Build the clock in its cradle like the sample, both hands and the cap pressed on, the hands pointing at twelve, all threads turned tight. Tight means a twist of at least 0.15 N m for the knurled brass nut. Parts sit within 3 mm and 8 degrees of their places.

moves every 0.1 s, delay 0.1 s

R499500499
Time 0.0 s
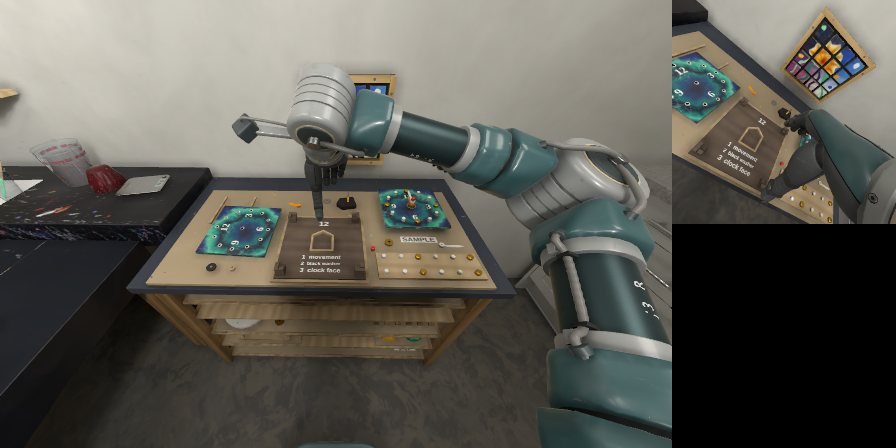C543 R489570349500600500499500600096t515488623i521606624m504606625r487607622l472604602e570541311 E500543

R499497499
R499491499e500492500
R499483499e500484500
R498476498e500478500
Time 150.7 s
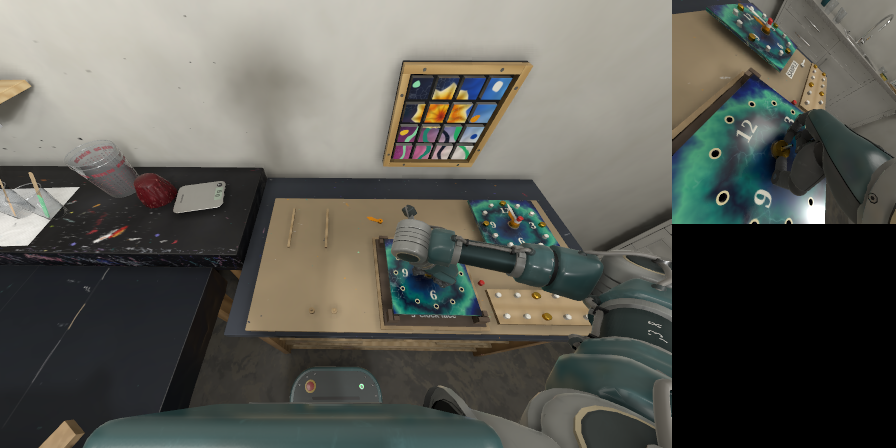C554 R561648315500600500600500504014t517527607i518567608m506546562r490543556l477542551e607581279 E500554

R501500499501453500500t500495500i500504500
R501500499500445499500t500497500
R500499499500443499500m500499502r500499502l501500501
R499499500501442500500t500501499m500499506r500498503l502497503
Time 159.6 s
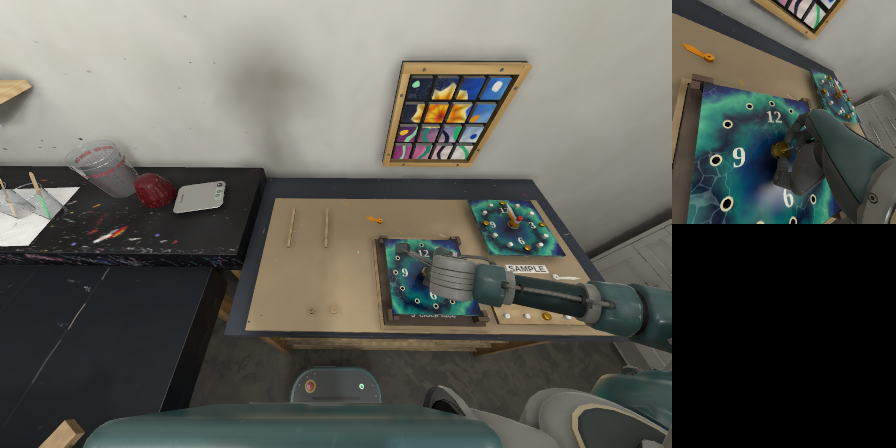C554 R562648316500600500560500580011t514528606i518565607m507543564r490541557l479541552e617572262 E500554

Rm500501499r500501499
hold
hold
Rt506516493r499501499
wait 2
R498501499500504500500
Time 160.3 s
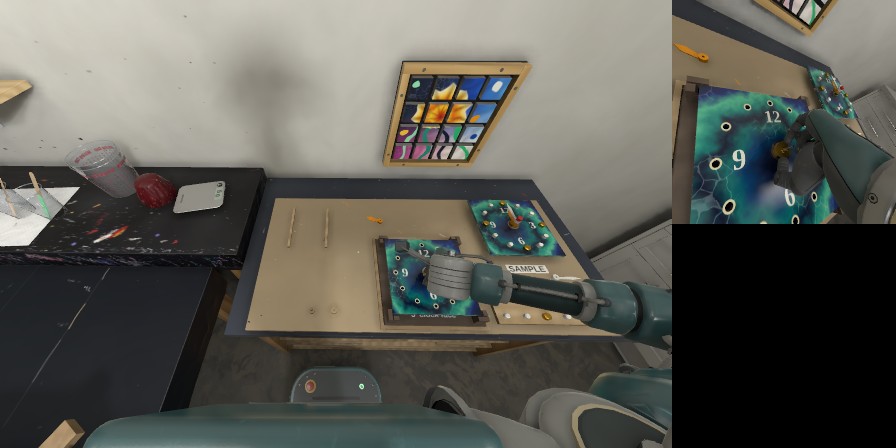C554 R562648316499600500562501578011t514528606i518565607m507545563r490542556l478542551e617572262 E500554

R498501499500508499500
R498501499500510499500t507516492i502485493r500501500
R498501499500510500500
R498501499500510500500
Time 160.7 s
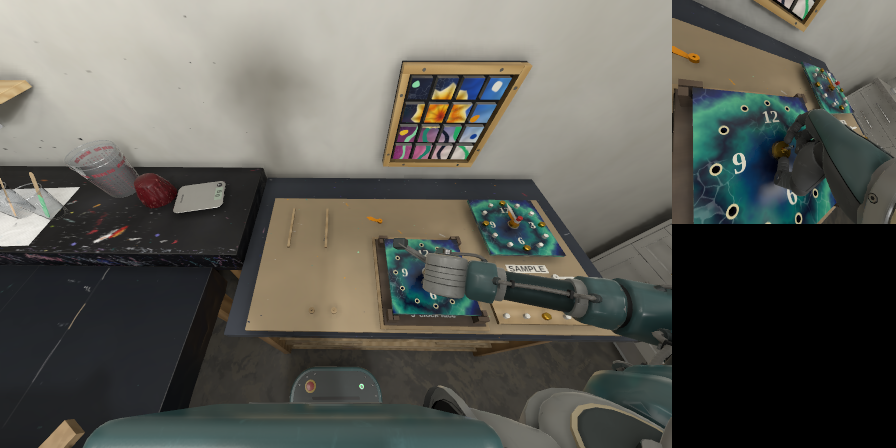C554 R562648316500600500570500572011t514529606i518565607m507545563r490543556l478542551e616574265 E500554

R498501499500510500500
R499499499500498500500
hold
hold
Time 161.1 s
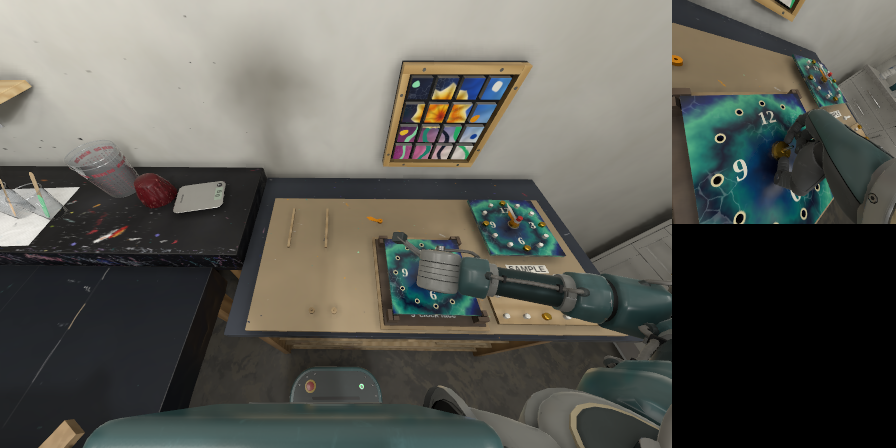C554 R562648316500600500572500570011t515528607i517565608m507545563r490543556l478542551e616574264 E500554

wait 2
Rt505512495i502489495
Rt502504498i501496498
Rt500499500i500501500
Rt500498500
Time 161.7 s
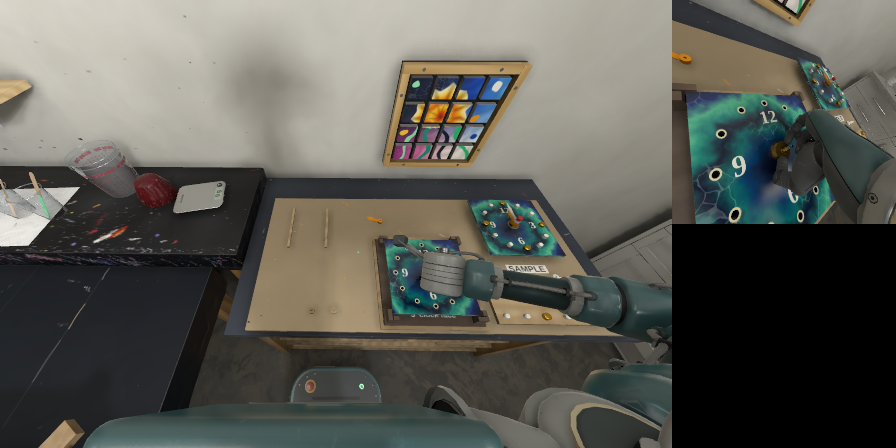C554 R562648316500600500571500570011t515528607i518565608m507545563r490543556l478542551e616574265 E500554

Rt500497500i500502500
Rt499497500i499503500
Rt499495500i499506500m500500502r500499501l500499501
Rt500492500i499509500m500499506r500500503l501498503
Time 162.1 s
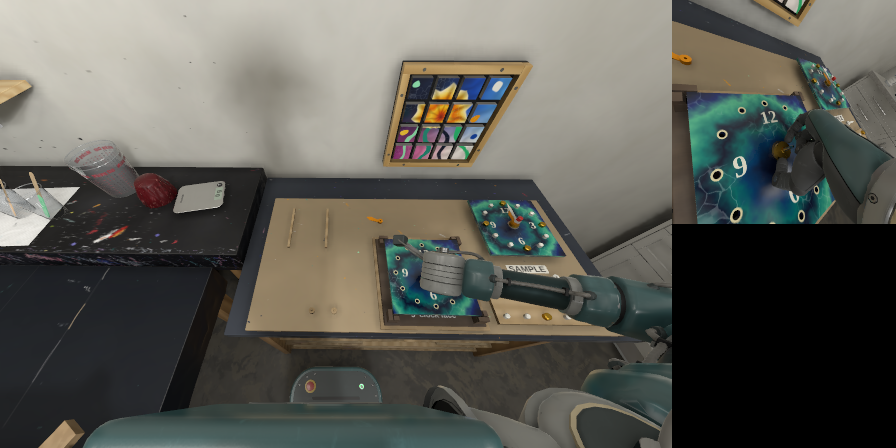C554 R562648316500600500572500570016t515525606i517568608m507545563r490543556l478542551e616575265 E500554

Rt501494500m500500506r500498506l501498505
Rm500500506r500499503
Rt501499500m500500505r500498504
Rm500499504r500498504l500500502
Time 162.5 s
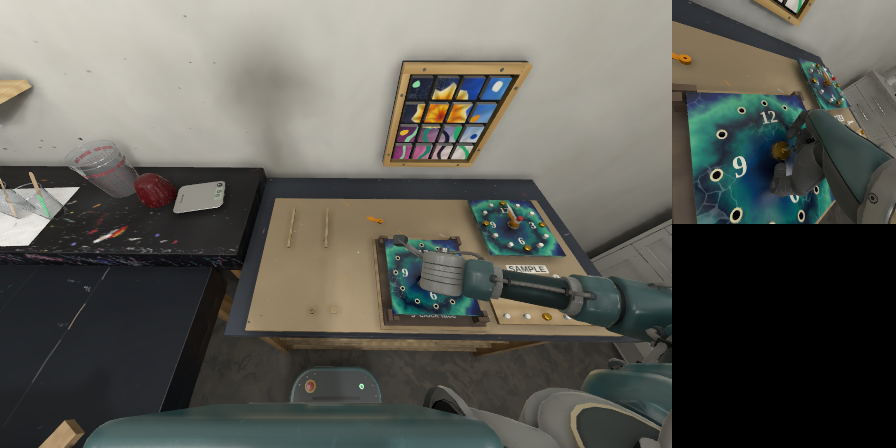C554 R562648316500600500572500570026t515518606i516576608m507544570r490541561l479539556e616575265 E500554

hold
R499497499r500500502l500500502
R499493499r500501501
R499488499r500501501l500500502
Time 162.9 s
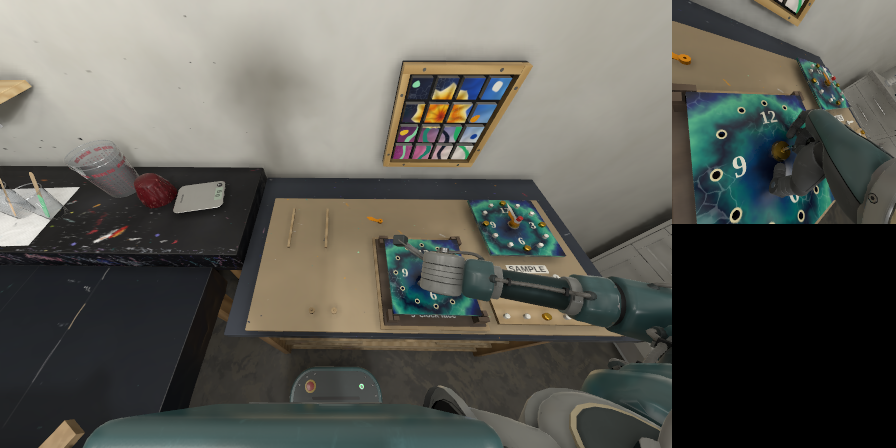C554 R562647316500600500572500570026t516518606i516576608m507543574r490540565l478539558e616574264 E500554

R499485499m500500501
R499481499
R499479499
R498482499l501500500
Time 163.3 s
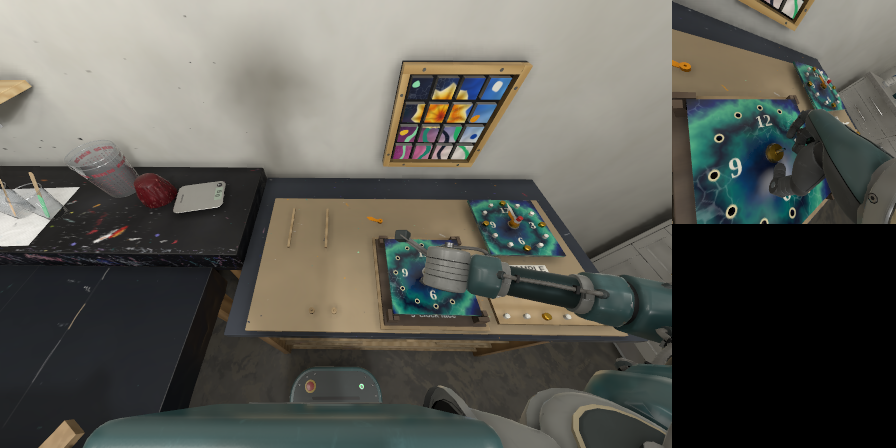C554 R562642316500600500572500570026t516518606i516576608m507543574r490540566l478539560e617572264 E500554

R499487499
R499493500
hold
hold
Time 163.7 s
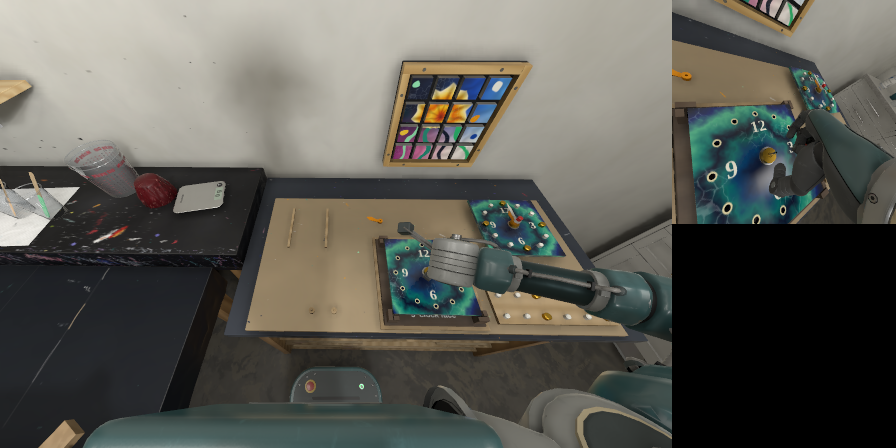C554 R562636316500600500572500570026t516518606i516576608m507543574r490540566l479539560e617570263 E500554

hold
Rt501498504i500503506m499500504
Rt503491513i501512514m499505522
Rt502481516i502523515m498528543
Rt498475511i504524508m499552542
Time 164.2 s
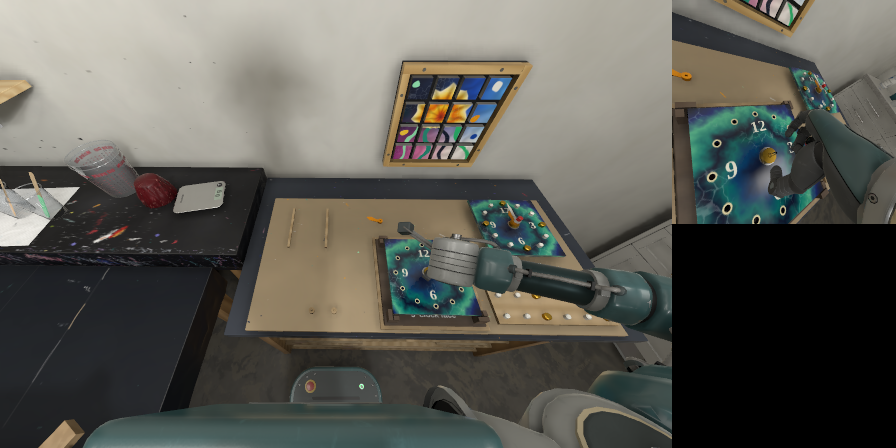C554 R562636316500600500572500570047t518508620i517591622m505550601r490540566l479539560e617570263 E500554

Rt499481504i506512503m500554525
Rt498489500i505503501m503533506
Ri503501500m502515500
hold
